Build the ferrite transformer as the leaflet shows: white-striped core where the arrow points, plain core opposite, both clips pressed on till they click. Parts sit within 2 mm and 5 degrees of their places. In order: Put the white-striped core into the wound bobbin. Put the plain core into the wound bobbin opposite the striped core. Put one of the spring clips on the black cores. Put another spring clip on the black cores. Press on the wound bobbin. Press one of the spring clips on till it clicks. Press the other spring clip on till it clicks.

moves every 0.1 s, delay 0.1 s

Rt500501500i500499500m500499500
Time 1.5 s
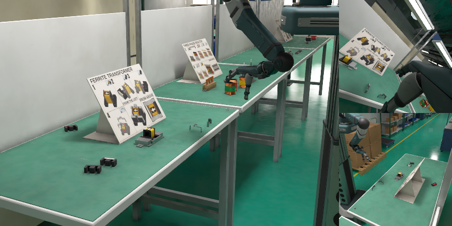C516 R569596676465588531440453565096t515488623i521606624m504606625e562499688

R497503501498500500500t500512501i500488501m500488500
R493508502496500500500t500511501i500487501
R488515504493501500500t500507501i500494501m500489500
R484520505490501500500t500504500i500497500
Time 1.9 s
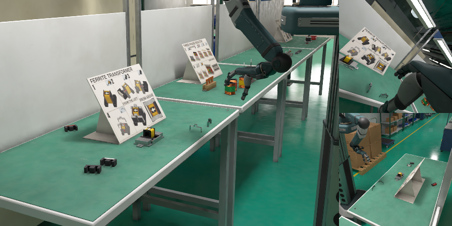C516 R567598676465590527440456567081t515498624i521594625m504596625e562499687

R481524506488502499500t500508501i500495500m500499500
R479526506487502499500t500502500i500498500m500499500
R479526506487503499500t500508501i500497501m500496500
R480524505489503499500t500498500i500502500m500499500
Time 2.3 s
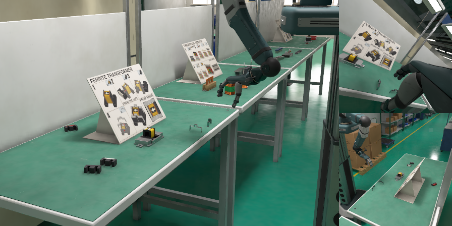C516 R559609678466593513442468575073t515503625i521591626m504592625e559496685

R484519504491502498500m500501500
R488514502493502498500t500496499m500502500
R492508502496501499500
hold
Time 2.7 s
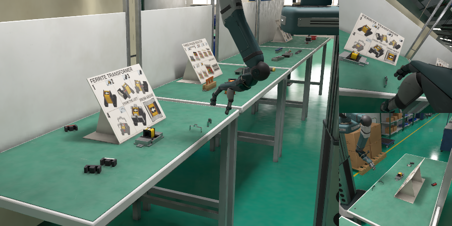C516 R552617679468595502444479580075t515502625i521592626m504592625e557495683

R500501500
hold
hold
B503500503
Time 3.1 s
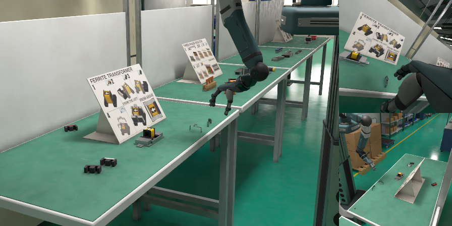C516 R552617679468595502444479580076t515501624i521592626m504592625e557495683

B511500513
B522501526
B534501539
B544502549
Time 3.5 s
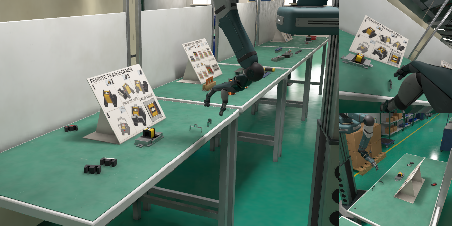C516 R544617676468595500440479577076t515501624i521592626m504592625e551495681

R498500499 B552503559
B559504568
B564504572
B567505575
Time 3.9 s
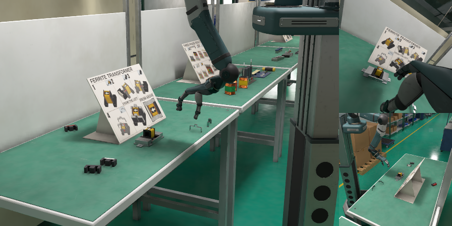C516 R513617661468595494427479565076t515501624i521592626m504592625e522495668

B568505577
R500500499500500500500 B567505576
B565504573
B560504567
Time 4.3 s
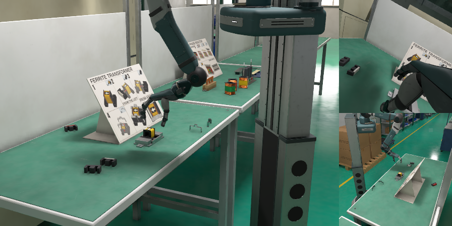C516 R480617635471595487414480547076t515501624i521592626m504592625e487495644

B553503560
B545503551
B536502540
R501499501 B525501528
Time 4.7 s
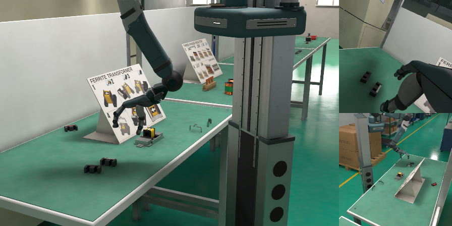C516 R459617610473595482407480531076t515501624i521592626m504592625e463495619

B513501514
R501499502
R502499502
hold
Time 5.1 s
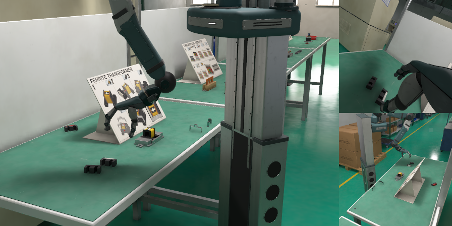C516 R455617605474595482406480528076t515501624i521592626m504592625e457495611

hold
hold
hold
hold
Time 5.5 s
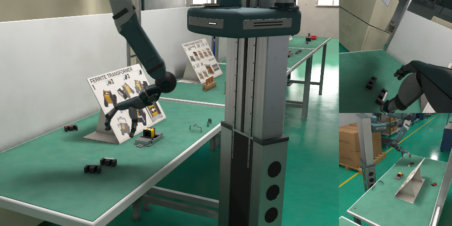C516 R455617605474595482406480528076t515501624i521592626m504592625e457495611

R495505502500500497500 B500500500
R489510503500501494500
R482515505500501492500
R479519507500502490500
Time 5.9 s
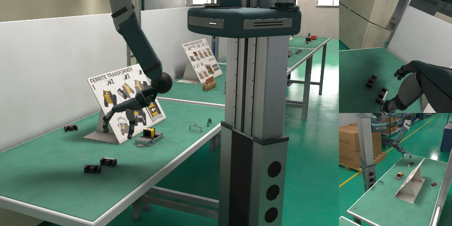C516 R452620606479596482406485529076t515501624i521592626m504592625e457494612

R479521508500502489500
R481520507500501490500
R487518505500501493500
R494515503
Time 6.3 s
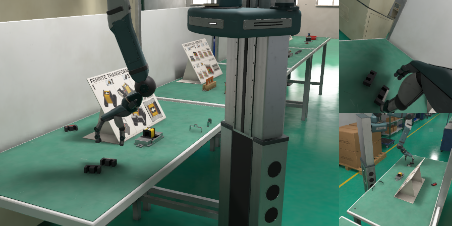C516 R444629608492598482405498531076t515501624i521592626m504592625e457492614

R499509502
hold
hold
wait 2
R500508499500499500500
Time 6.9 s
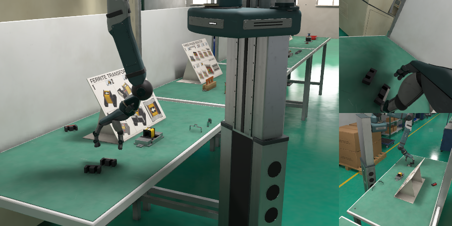C516 R444632609494598482405500532076t515501624i521592626m504592625e457495614

R500516498
R499522497500499500500
R499524497500499500500t500506500i500496500m500495500
R499522497500499500500
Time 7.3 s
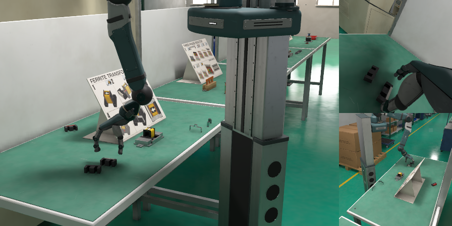C516 R444638608494598482405500531076t515501624i521592626m504592625e458500614

R499518497500499500500m500495500
R500512498500499500500t500503500i500496500m500497500
R500507499t500503500i500499500m500499500
R500503499t500510500i500495500m500497500
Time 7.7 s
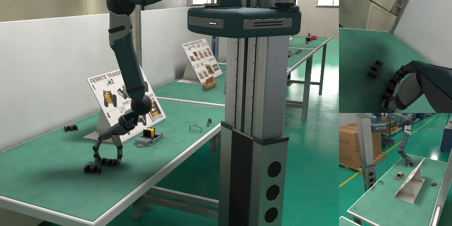C516 R443646607494598482404500529065t515507624i521588626m504587625e459508613

Rt500503500i500499500m500498500
Rt500498500i500499500m500499500
Rt500498500i500496500m500495500
Ri500496500
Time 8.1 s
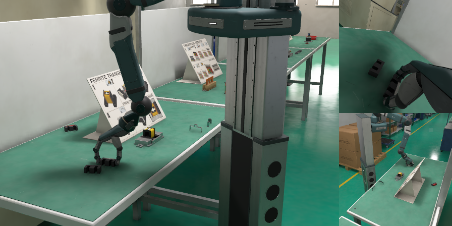C516 R443646607494598482404500529058t515512624i521585626m504585625e460509612

Ri500496500m500495500
Ri500496500m500499500
Ri500495500
Ri500495500m500501500
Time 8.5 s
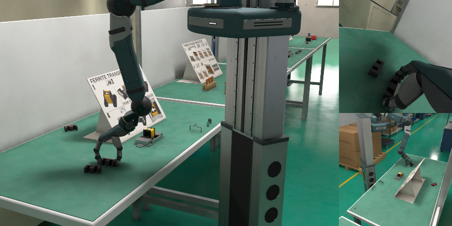C516 R443646607494598482404500529054t515511624i521580626m504580626e460509612

Rt500504500i500497500m500498500
Rt501515499i500492499m500494499
Rt501525496i500486497m500491498
Rt502527495i499483496m500492498
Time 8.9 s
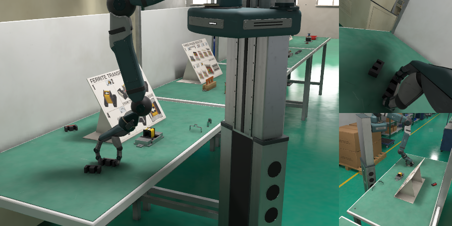C516 R443646607494598482404500529051t515512624i521578626m504579625e460509612

Rt502528495i499481496m500490498
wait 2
Rt502528494
hold
R500499500
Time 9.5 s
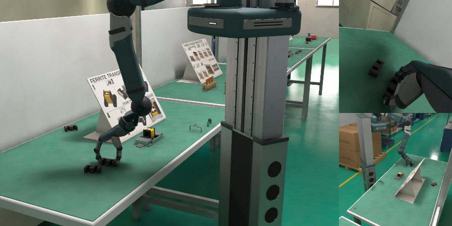C516 R443646607494598482404500529049t515513624i521577625m504578625e460509612

R500490501
R500479501501499500500
R501466502503496499500
R501458504506494499500
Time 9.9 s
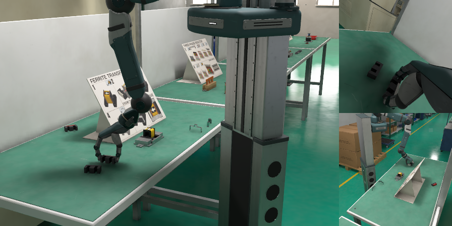C516 R443642607494598482404500529049t515513624i521577625m504578625e459505613

R501458507509490498500
R502463509511487497500
R502472511512486496500
R503480511512486496500
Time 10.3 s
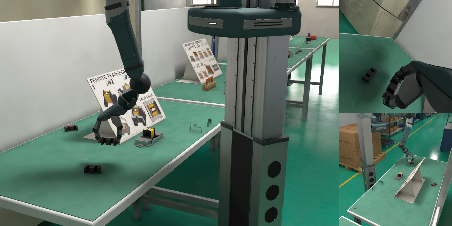C516 R444625610499600494401500515049t515513624i521577625m504578625e457487614

R502485511512485496500
R502487511512485496500
R501490512511485496500
R502492512511485496500
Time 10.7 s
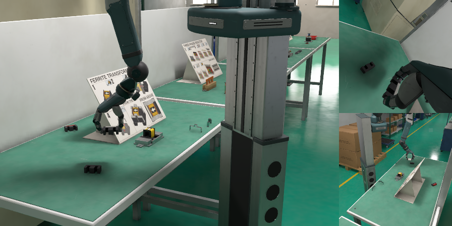C516 R445618616504599511400505494049t515513624i521577625m504578625e457477617

R502494513511485496500
R502494513511485496500
R501494513511485496500
R501494513511485496500
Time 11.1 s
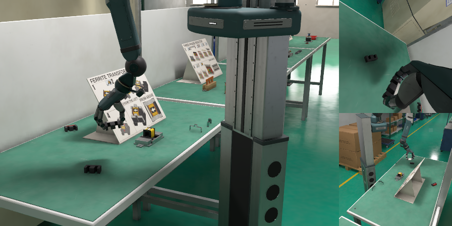C516 R446615622505596528404513474049t515513624i521577625m504578625e458473619

R501493513510485495500
R501492513510485494500
R501491514510484494500
R501491515509484494500
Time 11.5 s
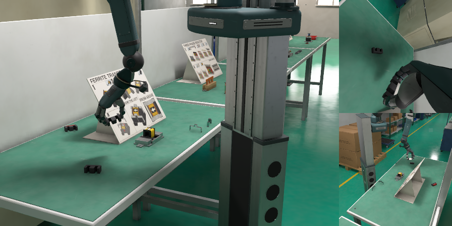C516 R446612627504590543414525456049t515513624i521577625m504578625e459469622

R501489515509485493500
R501488515508485492500
R501486516507485491500
R501485517507485491500
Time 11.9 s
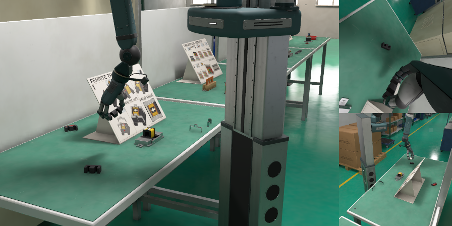C516 R447608634501584555429539441049t515513624i521577625m504578625e461463625

R502483518505485489500
R502480519504486488500
R502478519503486487500
R502478519501486486500
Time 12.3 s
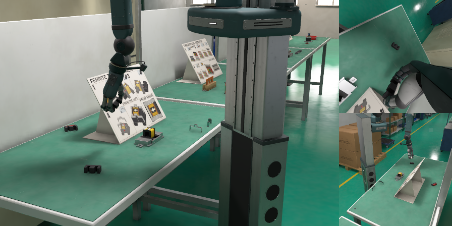C516 R447601641500579561451553431049t515513624i521577625m504578625e465455629

R502481518500486487500
R501484517499486488500
R501487516499486488500
R499490515498485488500
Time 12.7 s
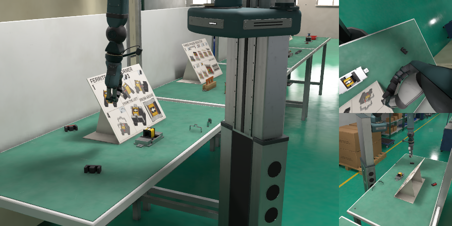C516 R449593648502578562477561424049t515513624i521577625m504578625e469448632

R499494513497484489500
R498497511497484490500
R497499510496484491500
R496500509495484491500
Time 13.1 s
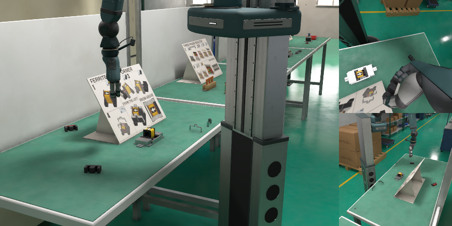C516 R448590654500581559505559419049t515513624i521577625m504578625e470447635

R496500509495484492500
R497500508494485492500
R497500508493485492500
R496499508493484493500
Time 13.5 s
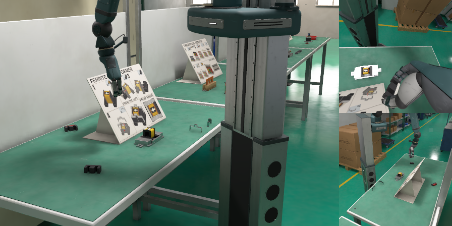C516 R447590658497585552531550419049t515513624i521577625m504578625e470451638

R496499508492484493500
R496499507491485493500
R496498507491485493500
R496498507491485494500
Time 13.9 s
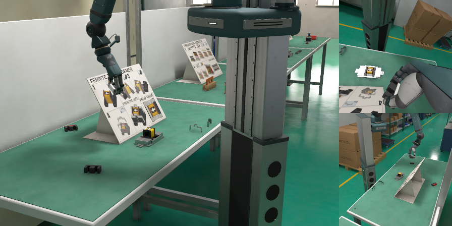C516 R445590661496591541554536424049t515513624i521577625m504578625e469456641

R496498506491487495500
R497498505492489496500
R497498503493491497500
R498498502495493498500t501527494
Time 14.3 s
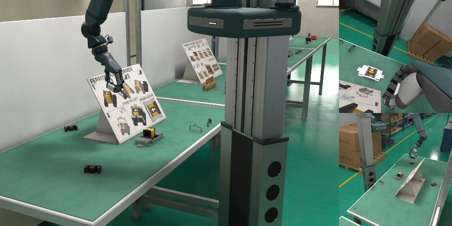C516 R444589663496596527570522432049t515513624i521577625m504578625e468460644

hold
R500499500499499499500
hold
hold
